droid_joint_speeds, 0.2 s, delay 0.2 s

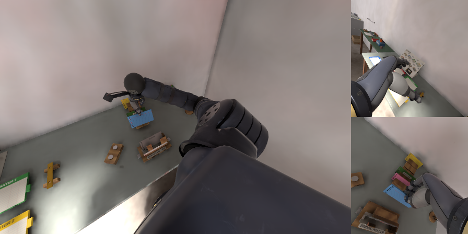R joints 28 45 -20 123 36 -110 59, 467 -294 1025, -17 9 -98, 88 -43 -19, 0, tips 15 37 124, 24 51 125, 6 51 125, -10 42 56, -22 41 51. L joints 2 38 69 141 79 -92 66, 360 400 1288, 66 -62 -43, -73 -66 -17, 96, tips 15 12 123, 21 -106 124, 4 -106 125, -13 -107 122, -28 -104 102. Torso joints 785. Base. Head -57 52. Camera 91 -63 1489, 34 -52 -78, -84 -54 0

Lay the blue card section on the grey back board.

[0.14, 0.43, -0.68, 0.62, 0.17, 0.12, 0.86, 1.00, 0.000, 0.000, 0.000, 0.000, 0.000, 0.000, 0.000, 0.000, 0.000, 0.000, 0.000, 0.000, 0.000, 0.000, 0.000, 0.01, 0.02, -0.01, 0.00, 0.00, 0.00, 0.02, 0.00, 0.000, 0.000, 0.000, 0.000, 0.000, 0.000, 0.000, 0.000, 0.000, 0.000, 0.000, 0.000, 0.000, 0.000, 0.000, -0.004, 0.000, 0.000, 0.00, 0.00, 0.00]
